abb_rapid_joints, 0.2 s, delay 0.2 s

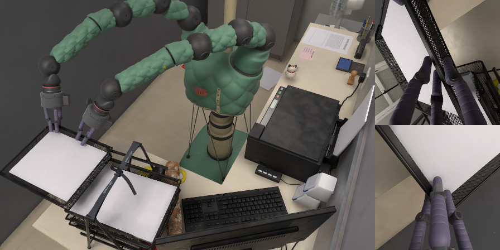R joints 18 41 27 33 3 50 -119, 778 -379 1025, 48 20 -86, 87 2 49, 22. L joints -29 68 17 30 -17 35 119, 773 -246 1027, 53 -38 -76, -83 -2 -56, 22. Torso joints 251. Camera 1233 501 1948, -57 -35 -75, -48 88 -4
T_ROB_R: MoveAbsJ [17.9,40.6,26.9,32.6,3.3,50.4,-119.0], vmax, fine, tool0;
T_ROB_R: g_MoveTo 21.5;
T_ROB_L: MoveAbsJ [-28.6,67.7,17.2,30.0,-17.1,35.1,118.6], vmax, fine, tool0;
T_ROB_L: g_MoveTo 21.6;
Set_torso [250.9];

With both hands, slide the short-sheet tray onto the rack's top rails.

T_ROB_R: MoveAbsJ [16.0,46.4,23.5,29.2,4.4,52.9,-122.3], vmax, fine, tool0;
T_ROB_R: g_MoveTo 0.1;
T_ROB_L: MoveAbsJ [-27.3,62.6,22.4,32.5,-24.2,31.3,126.7], vmax, fine, tool0;
T_ROB_L: g_MoveTo 0.0;
